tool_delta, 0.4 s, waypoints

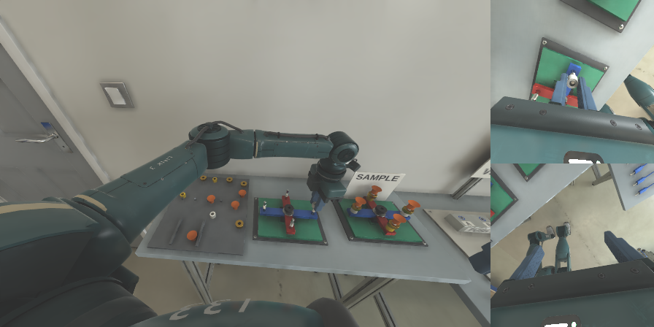R 380 243 70, 0 100 0, 91 0 -42, 110. L 224 413 332, 0 100 0, 9 0 -100, 19. Base. Camera 501, 0 61 80, 100 0 0

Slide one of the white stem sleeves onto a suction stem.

R500500500 L501501534500500500481 B500500500
